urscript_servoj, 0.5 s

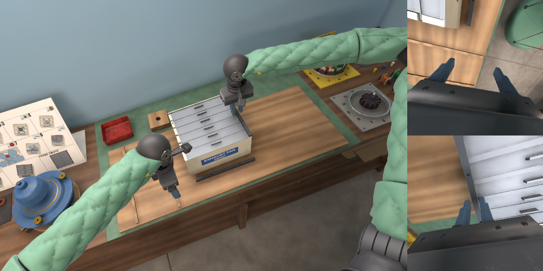R joints -36 116 39 114 -72 82 -112, 668 -443 150, 1 -1 -100, 49 87 0, 21. L joints 110 24 -98 109 -73 83 -36, 655 -72 148, 0 -2 -100, -87 49 -1, 90. Torso joints 461. Base. Camera 290 65 879, 45 -38 -81, -75 -65 -11
servoj([-0.6256, 2.0278, 0.6792, 1.9819, -1.2502, 1.4235, -1.9614]) # right
rq_move(206) # right
servoj([1.9198, 0.4133, -1.7105, 1.9020, -1.2698, 1.4509, -0.6300]) # left
rq_move(47) # left
set_torso([0.461])
set_base([0.000, 0.000, 0.0000])

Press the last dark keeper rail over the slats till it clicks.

servoj([-0.5346, 1.9802, 0.6769, 1.9891, -1.2274, 1.5139, -1.9853]) # right
servoj([1.9412, 0.2461, -1.6805, 1.8763, -1.2402, 1.4381, -0.5002]) # left
set_base([0.000, 0.000, 0.0001])
